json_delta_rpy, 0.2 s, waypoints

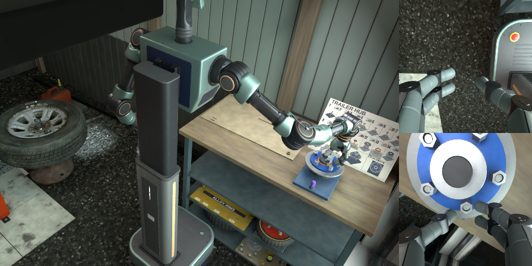R 404 -638 1004, 0 1 -100, 62 -79 -1, 25, tips 0 -21 145, 12 20 147, -12 21 147. L 104 329 660, -2 12 -99, -8 -99 -12, 30, tips 0 24 145, 12 -23 147, -12 -23 147. Base. Camera -906 -781 2028, 64 45 -62, 61 -79 6

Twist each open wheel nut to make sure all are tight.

{"right": {"position": {"x": -0.7, "y": 0.2, "z": -3.4}, "rotation": {"roll": 0.0, "pitch": 0.0, "yaw": 0.1}, "thumb": {"thumb_x": 0.0, "thumb_y": 0.3, "thumb_z": 0.2}, "index": {"index_x": 0.0, "index_y": -0.2, "index_z": 0.0}, "middle": {"middle_x": 0.0, "middle_y": 0.1, "middle_z": -0.1}}, "left": {"position": {"x": -0.1, "y": -0.1, "z": 0.0}, "rotation": {"roll": -0.1, "pitch": 0.0, "yaw": 0.0}, "grip": 0.24, "thumb": {"thumb_x": 0.0, "thumb_y": 0.3, "thumb_z": 0.1}, "index": {"index_x": 0.0, "index_y": -0.3, "index_z": 0.1}, "middle": {"middle_x": 0.0, "middle_y": -0.3, "middle_z": 0.1}}, "base": {"forward": 0.1, "left": 0.0, "turn_left": 0.0}}
